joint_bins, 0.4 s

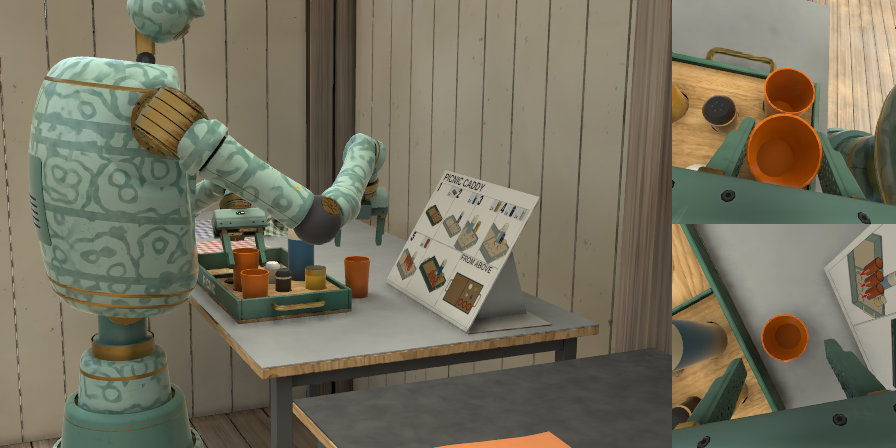R joints 58 12 -50 87 93 -114 16, 518 -8 135, 8 34 -94, 97 -24 0, 80. L joints 26 35 -55 135 78 -85 5, 266 4 103, -3 -68 -73, -100 3 1, 58. Torso joints 339. Base. Camera -281 -1869 556, 37 91 -19, 93 -37 0

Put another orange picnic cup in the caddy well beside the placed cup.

128 128 128 128 128 128 128 186 124 128 128 125 124 132 122 129 128 128 128 128
